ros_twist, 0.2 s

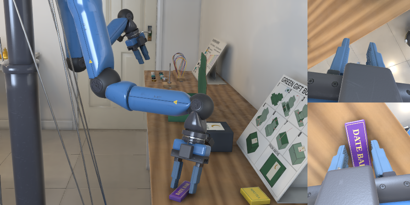R 313 -556 820, -27 -26 -93, -70 72 1, 44. L 430 330 1030, 42 0 -91, -79 -50 -36, 34. Base. Camera -28 -1392 1304, 28 92 -27, 96 -28 2

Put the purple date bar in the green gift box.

right_twist: {linear: {x: 0.001, y: 0.000, z: -0.003}, angular: {x: 0.01, y: 0.01, z: 0.00}}
right_gripper: {position: 0.041}
left_twist: {linear: {x: 0.000, y: 0.000, z: 0.000}, angular: {x: 0.00, y: 0.00, z: 0.00}}
left_gripper: {position: 0.034}
cmd_vel: {linear: {x: 0.000, y: 0.000}, angular: {z: 0.00}}
